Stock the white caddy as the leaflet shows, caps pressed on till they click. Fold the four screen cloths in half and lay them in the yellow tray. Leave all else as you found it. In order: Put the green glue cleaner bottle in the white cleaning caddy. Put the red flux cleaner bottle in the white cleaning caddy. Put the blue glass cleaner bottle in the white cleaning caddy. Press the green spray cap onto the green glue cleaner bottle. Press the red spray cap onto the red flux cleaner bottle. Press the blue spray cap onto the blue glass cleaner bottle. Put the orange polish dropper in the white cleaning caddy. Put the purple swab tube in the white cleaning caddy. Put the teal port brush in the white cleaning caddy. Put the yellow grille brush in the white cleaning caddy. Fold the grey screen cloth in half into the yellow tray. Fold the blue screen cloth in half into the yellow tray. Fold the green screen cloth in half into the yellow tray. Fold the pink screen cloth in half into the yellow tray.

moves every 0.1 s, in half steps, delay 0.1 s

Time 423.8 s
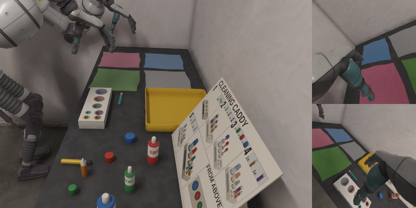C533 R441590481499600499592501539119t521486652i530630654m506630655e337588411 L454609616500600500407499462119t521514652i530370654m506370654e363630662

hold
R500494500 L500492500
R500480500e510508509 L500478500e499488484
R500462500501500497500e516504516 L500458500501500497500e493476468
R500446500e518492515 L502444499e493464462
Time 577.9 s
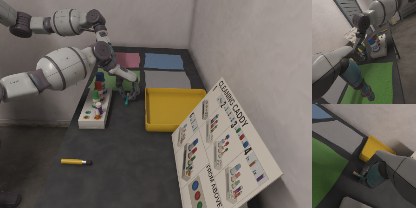C533 R473652494500600500600500503008t521544653i530572655m506572655e371602406 L440632544514596478450526582119t521514652i530370654m506370654e313602594

R513500502
R509500501
R506500500
R504500499
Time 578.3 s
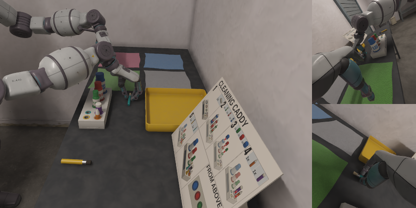C533 R476652494500600500600500503008t521544653i530572655m506572655e372602407 L440632544514596478450526582119t521514652i530370654m506370654e313602594

hold
hold
hold
hold
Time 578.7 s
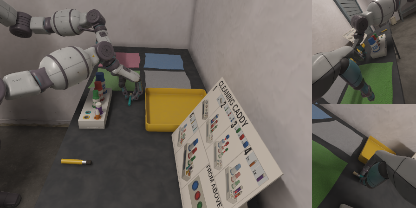C533 R476652494500600501600500503008t521544653i530572655m506572655e372601407 L440632544514596478450526582119t521514652i530370654m506370654e313602594

Rt500497500i500503500m500503500
Rt500493500i500507500m500507500
Rt500492500i500508500m500508500
hold
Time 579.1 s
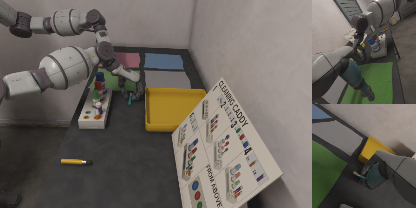C533 R476652494500600501600500503017t521539653i530577655m506577655e372601407 L440632544514596478450526582119t521514652i530370654m506370654e313602594

hold
hold
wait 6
R500490500e507492495
R500480500
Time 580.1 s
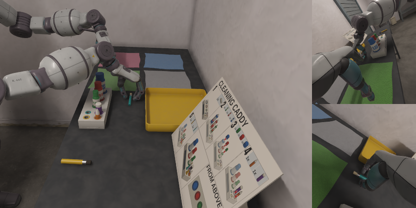C533 R476652494500600500600500503025t521536653i530580655m506581655e372601407 L440632544514596478450526582119t521514652i530370654m506370654e313602594

R502468499
R498466501
R499460503
R501460502
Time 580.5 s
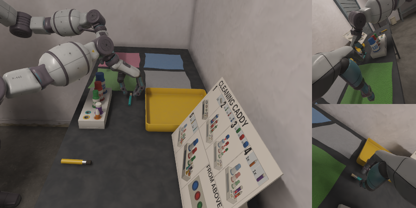C533 R476645494500600501600500503025t521535653i530580655m506581655e373600406 L440632544514596478450526582119t521514652i530370654m506370654e313602594

R500466500498500501500
R500470500
R501478502
R501484502
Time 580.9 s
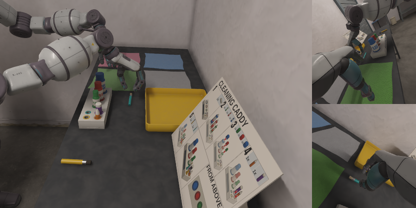C533 R476638494500600500600500503025t521535653i530580655m506581655e375597406 L440632544514596478450526582119t521514652i530370654m506370654e313602594

hold
R500498500
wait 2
Rt500498500i500503500m500499499
Rt500488502i499515502m501491493
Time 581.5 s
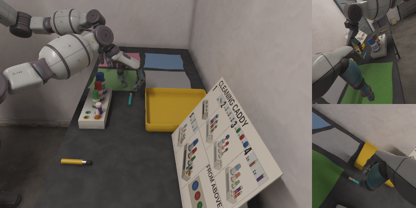C533 R476637494500600500600500503025t521535653i530581655m506581655e376597406 L440632544514596478450526582119t521514652i530370654m506370654e313602594

Rt500473503i496532502m502478472
Rt500460500i494536499m502476454
Rt501467497i494531495m503487457
Rt501477496i496518496m501497470
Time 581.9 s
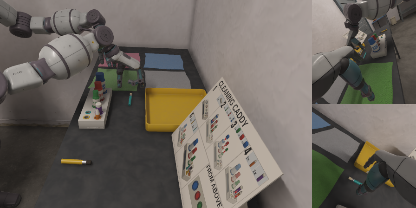C533 R476637494500600500600500503070t521497655i524621655m509554608e376597406 L440632544514596478450526582119t521514652i530370654m506370654e313602594

Rt500489497m500499486
Rm500499493
Rm500500497
hold
